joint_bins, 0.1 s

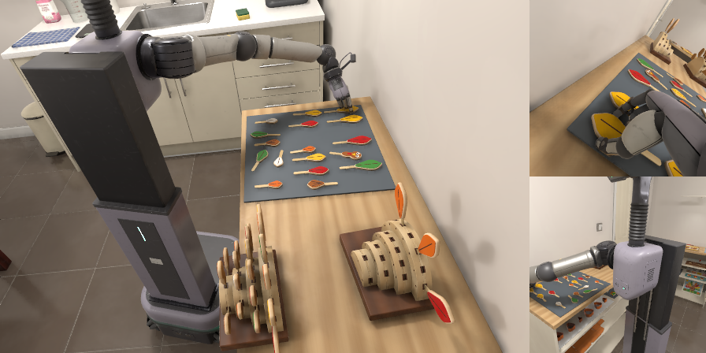R joints 75 17 -77 51 -127 65 -63, 361 -620 18, 9 -33 -94, -97 -25 0, 25, tips 13 13 104, 13 64 105, 5 37 55, -8 34 50. Torso joints 824. Base. Camera -760 -651 712, 70 24 -67, 23 -97 -11

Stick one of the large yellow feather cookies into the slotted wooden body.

129 127 127 130 128 128 127 32 128 128 128 128 128 128 128 128 128 128 128 128 128 128 128 128
